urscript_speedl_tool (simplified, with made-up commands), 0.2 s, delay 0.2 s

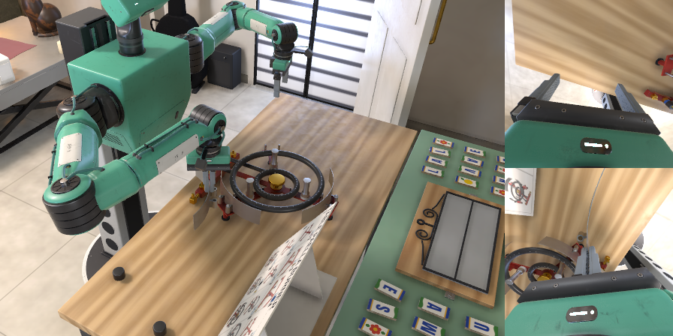R -93 822 953, 0 100 -2, -100 -1 -7, 3. L 132 833 1555, 0 100 0, -31 0 -95, 110. Base. Camera 1006, 2 62 78, 100 -3 0

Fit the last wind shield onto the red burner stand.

right: speedl(in_tool([-0.139, -0.130, -0.013, 0.02, -0.02, -0.71]), a=5)
right: rq_move(255)
left: speedl(in_tool([0.001, -0.002, 0.001, 0.00, 0.00, 0.00]), a=5)
left: rq_move(0)
set_base([0.000, 0.000, 0.00])
